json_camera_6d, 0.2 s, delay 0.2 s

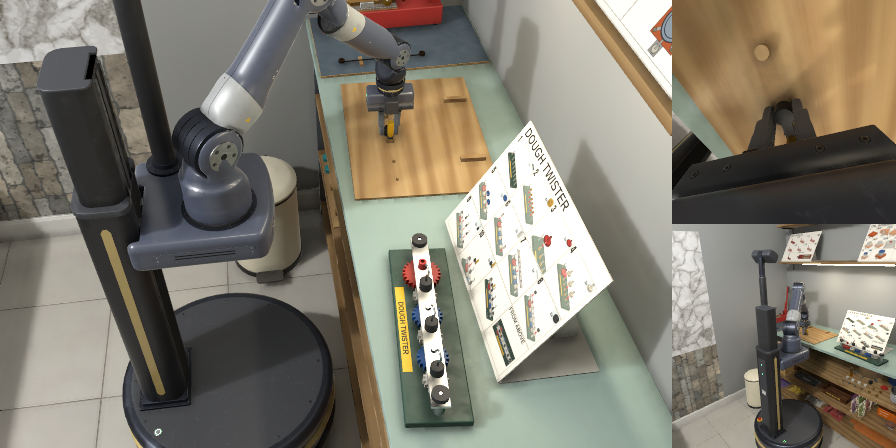R 132 -237 1838, 2 71 71, 100 -6 3, 24. Base. Camera 1162, -2 -70 -71
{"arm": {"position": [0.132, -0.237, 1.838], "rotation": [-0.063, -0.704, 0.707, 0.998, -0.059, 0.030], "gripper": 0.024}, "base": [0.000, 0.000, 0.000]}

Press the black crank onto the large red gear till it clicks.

{"arm": {"position": [0.133, -0.248, 1.807], "rotation": [-0.062, -0.705, 0.706, 0.998, -0.059, 0.029], "gripper": 0.000}, "base": [0.000, 0.000, 0.000]}
